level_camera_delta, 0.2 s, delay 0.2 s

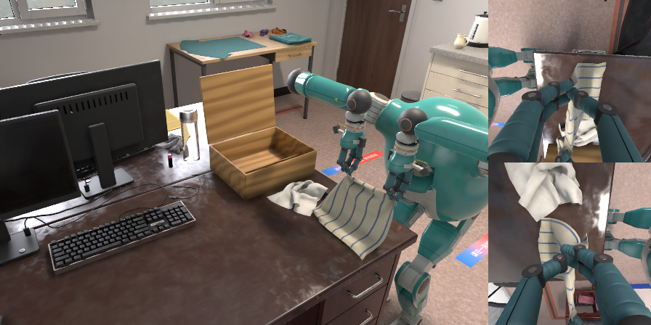R 343 635 1038, -1 100 1, 82 0 57, 0, tips 0 1 142, 12 -5 142, -12 2 145. L 444 633 893, 0 100 0, -83 0 -55, 0, tips 0 4 146, 12 -4 146, -12 -5 147. Base. Camera 810, 0 51 86, 100 -1 0

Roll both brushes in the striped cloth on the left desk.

R524527516500500499500t500521485i500489494m500480489 L524527516500500500500t500471481i500522488m500523486
